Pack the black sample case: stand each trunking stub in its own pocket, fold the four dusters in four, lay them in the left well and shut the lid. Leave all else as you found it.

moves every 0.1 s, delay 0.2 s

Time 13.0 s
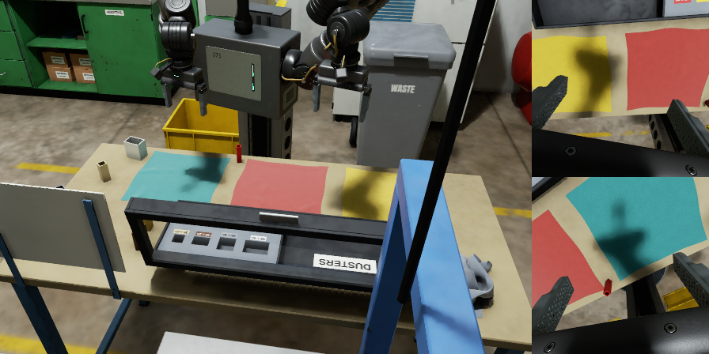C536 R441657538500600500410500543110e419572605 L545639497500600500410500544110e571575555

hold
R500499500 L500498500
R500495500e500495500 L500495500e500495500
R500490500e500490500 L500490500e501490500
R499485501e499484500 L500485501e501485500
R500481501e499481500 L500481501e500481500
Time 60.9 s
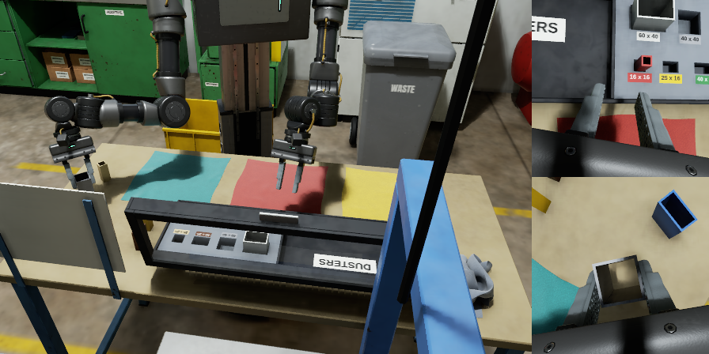C536 R370696498521591464414500450040e425666551 L513689483482586452406498533034e546663573

Le520489484
Le522488483
Le524486483
Le526484482
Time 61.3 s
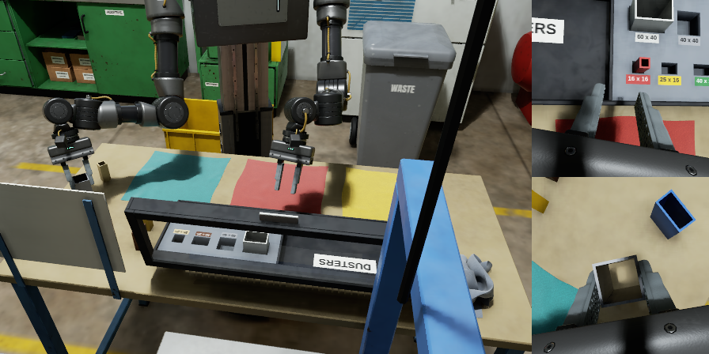C536 R370696497521591464414500450040e425666551 L513689483482586452406499533034e554659567

Le527482482
Le526480482
Le526478482
Le524476482
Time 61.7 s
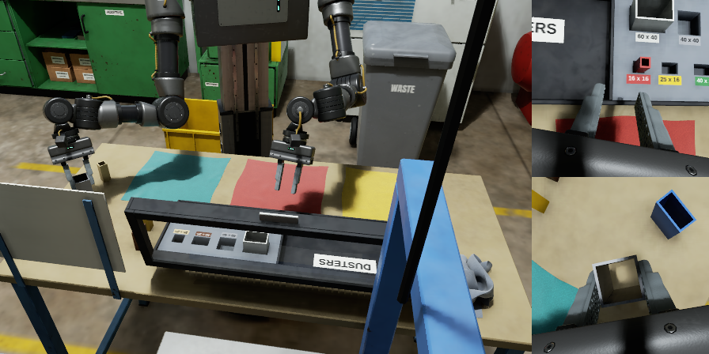C536 R370696497521591464414500449040e425666551 L512689482482586453406499533034e565652559

Le523474482
R503500499 L502499501500501501500e523474484
R517498494500504500500 L510495509499505501500e531481495
R533494490500508500500 L518491518497508502503e537492509
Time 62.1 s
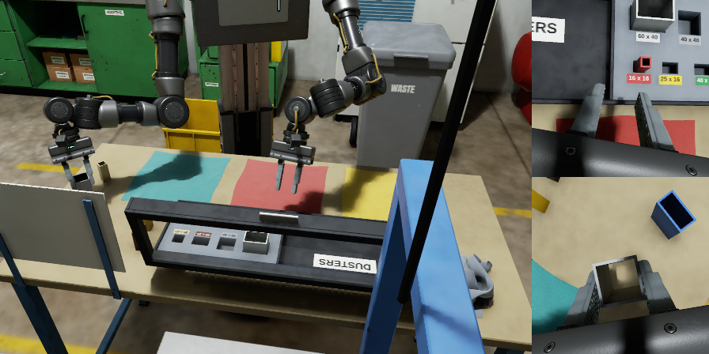C536 R370696497521591464414500449040e426666551 L513689483482586453406499533034e575642553

R543491488499509501500 L524489524496510502500
R545491488499509500500 L525489525495510502504
R543492487499510500500 L524488523495510503500
R541493486500510499500 L522488522496510502500
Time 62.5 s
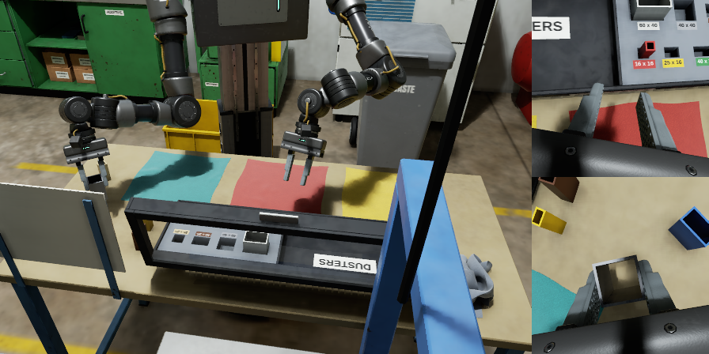C536 R388693492515591461407500462040e436668558 L523684492473582450411499546038e590640559

R540493486500510499500 L521489522496510502500
R541493486500509499500 L521489522495510502500
R543494486499509500500 L521490522495510503500
R543495484499509500500 L519489519496509503500
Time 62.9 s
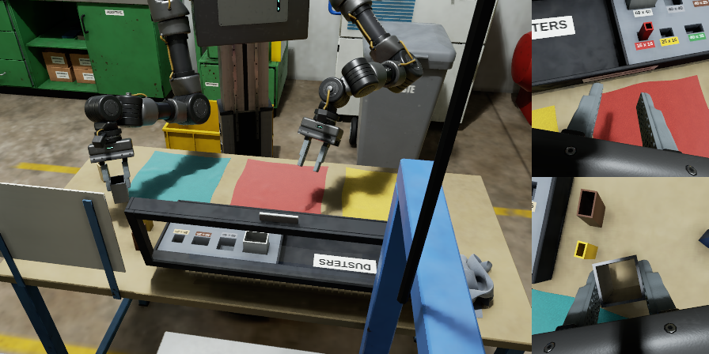C536 R403690487511591460403500474040e439671567 L530680500465579450418500557038e605639570

R541497482500508500500 L514492516496508504500
R539500480500507499500 L509493513496508504500
R538502479500507499500 L506494511497507504500
R540502479500507499500 L507493510497507504500
